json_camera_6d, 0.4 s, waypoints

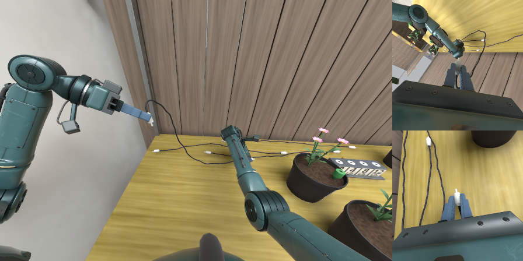R 272 142 670, 61 62 50, 2 62 -79, 14. L -142 -40 367, 78 34 53, -49 -20 85, 12. Base. Camera 549, 0 -82 -57
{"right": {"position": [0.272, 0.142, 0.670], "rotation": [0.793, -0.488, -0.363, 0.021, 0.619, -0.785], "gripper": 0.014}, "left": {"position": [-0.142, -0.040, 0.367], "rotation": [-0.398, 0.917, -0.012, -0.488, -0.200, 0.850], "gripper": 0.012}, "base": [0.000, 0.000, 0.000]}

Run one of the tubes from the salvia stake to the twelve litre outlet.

{"right": {"position": [0.275, 0.076, 0.636], "rotation": [0.863, -0.091, -0.497, -0.277, 0.737, -0.617], "gripper": 0.000}, "left": {"position": [-0.144, -0.062, 0.382], "rotation": [-0.397, 0.917, -0.031, -0.583, -0.226, 0.780], "gripper": 0.000}, "base": [0.000, 0.000, 0.000]}
